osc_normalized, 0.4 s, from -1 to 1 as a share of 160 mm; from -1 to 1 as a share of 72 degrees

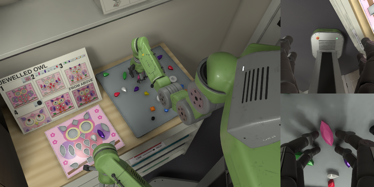R 339 -603 19, 0 0 -100, -75 66 0, 30, tips 18 -23 147, 18 23 147, -18 23 146, -18 -23 147. L 389 6 136, 0 0 -100, 0 -100 0, 126, tips 18 74 147, 18 -74 147, -18 -74 147, -18 74 147. Base. Camera 291 284 1224, 2 -54 -84, -99 -11 5

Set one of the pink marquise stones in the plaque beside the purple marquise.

[0.000, 0.000, 0.000, 0.000, 0.000, 0.000, 0.74, 0.000, 0.040, 0.000, 0.000, -0.040, 0.000, 0.000, -0.036, 0.000, 0.000, 0.037, 0.000, 0.000, 0.000, 0.000, 0.000, 0.000, 0.000, -1.00, 0.000, 0.000, 0.000, 0.000, 0.000, 0.000, 0.000, 0.000, 0.000, 0.000, 0.000, 0.000, 0.000, 0.000, 0.000]
